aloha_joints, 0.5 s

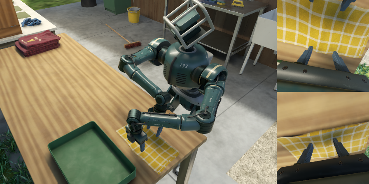R joints 99 -9 -102 87 -95 79 96, 400 134 51, 26 0 -97, -3 100 -1, 62. L joints 88 29 -90 78 92 -93 -130, 526 154 51, -9 1 -100, -3 100 1, 62. Torso joints 299. Base. Camera 947 667 926, -50 -60 -62, -77 63 0
[1.536, 0.509, -1.565, 1.354, 1.604, -1.619, -2.268, 0.56, 1.729, -0.163, -1.785, 1.522, -1.664, 1.371, 1.675, 0.56, 0.299, 0.000, 0.000, 0.000]

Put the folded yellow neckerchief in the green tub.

[1.532, 0.505, -1.566, 1.355, 1.599, -1.616, -2.288, 0.56, 1.723, -0.174, -1.790, 1.505, -1.671, 1.368, 1.699, 0.56, 0.299, 0.000, 0.000, 0.000]
